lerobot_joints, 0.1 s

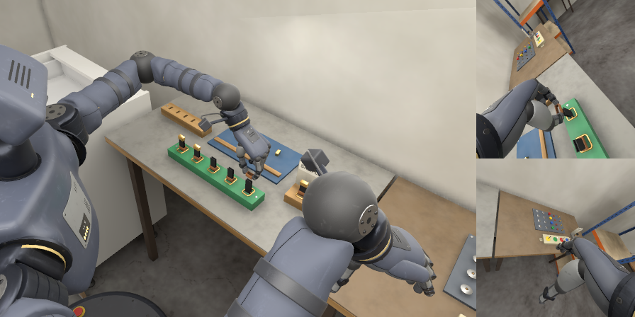R joints 118 54 -83 86 -95 89 -148, 579 -320 333, 0 0 -100, 100 0 0, 96, tips 15 -12 123, 21 106 124, 4 106 125, -13 107 122, -28 104 102. L joints 95 54 -90 107 94 -56 0, 531 155 107, 0 0 -100, -60 80 0, 9, tips 15 -30 124, 16 -64 125, 6 -45 63, -10 -43 56, -22 -42 51. Torso joints 566. Base. Camera 313 -547 802, 19 73 -66, 97 -22 3
{"right_j1.pos": 118.4, "right_j2.pos": 54.3, "right_j3.pos": -83.3, "right_j4.pos": 86.3, "right_j5.pos": -95.0, "right_j6.pos": 89.4, "right_j7.pos": -148.3, "right_grip.pos": 100, "right_thumb_x.pos": 14.9, "right_thumb_y.pos": -12.0, "right_thumb_z.pos": 123.1, "right_index_x.pos": 21.1, "right_index_y.pos": 105.7, "right_index_z.pos": 124.2, "right_middle_x.pos": 3.9, "right_middle_y.pos": 106.3, "right_middle_z.pos": 125.3, "right_ring_x.pos": -12.5, "right_ring_y.pos": 106.7, "right_ring_z.pos": 121.6, "right_little_x.pos": -28.2, "right_little_y.pos": 104.4, "right_little_z.pos": 102.2, "left_j1.pos": 94.7, "left_j2.pos": 54.5, "left_j3.pos": -89.6, "left_j4.pos": 107.2, "left_j5.pos": 94.0, "left_j6.pos": -56.2, "left_j7.pos": -0.4, "left_grip.pos": 9, "left_thumb_x.pos": 15.2, "left_thumb_y.pos": -30.5, "left_thumb_z.pos": 123.8, "left_index_x.pos": 15.8, "left_index_y.pos": -63.6, "left_index_z.pos": 125.1, "left_middle_x.pos": 6.3, "left_middle_y.pos": -44.7, "left_middle_z.pos": 63.0, "left_ring_x.pos": -9.7, "left_ring_y.pos": -43.2, "left_ring_z.pos": 55.7, "left_little_x.pos": -21.9, "left_little_y.pos": -41.6, "left_little_z.pos": 50.6, "t1.pos": 565.9, "forward.pos": 0.0, "left.pos": 0.0, "turn_left.pos": 0.0}

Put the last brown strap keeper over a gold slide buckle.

{"right_j1.pos": 118.4, "right_j2.pos": 54.3, "right_j3.pos": -83.3, "right_j4.pos": 86.3, "right_j5.pos": -95.0, "right_j6.pos": 89.4, "right_j7.pos": -148.3, "right_grip.pos": 100, "right_thumb_x.pos": 14.9, "right_thumb_y.pos": -12.0, "right_thumb_z.pos": 123.1, "right_index_x.pos": 21.1, "right_index_y.pos": 105.6, "right_index_z.pos": 124.3, "right_middle_x.pos": 3.9, "right_middle_y.pos": 106.3, "right_middle_z.pos": 125.3, "right_ring_x.pos": -12.6, "right_ring_y.pos": 106.7, "right_ring_z.pos": 121.6, "right_little_x.pos": -28.2, "right_little_y.pos": 104.3, "right_little_z.pos": 102.2, "left_j1.pos": 93.9, "left_j2.pos": 54.7, "left_j3.pos": -89.7, "left_j4.pos": 107.3, "left_j5.pos": 93.6, "left_j6.pos": -55.6, "left_j7.pos": -1.0, "left_grip.pos": 0, "left_thumb_x.pos": 16.1, "left_thumb_y.pos": -41.5, "left_thumb_z.pos": 121.1, "left_index_x.pos": 17.1, "left_index_y.pos": -53.7, "left_index_z.pos": 122.1, "left_middle_x.pos": 6.3, "left_middle_y.pos": -44.7, "left_middle_z.pos": 63.0, "left_ring_x.pos": -9.8, "left_ring_y.pos": -43.4, "left_ring_z.pos": 55.6, "left_little_x.pos": -21.6, "left_little_y.pos": -41.6, "left_little_z.pos": 50.5, "t1.pos": 565.9, "forward.pos": 0.0, "left.pos": 0.0, "turn_left.pos": 0.0}
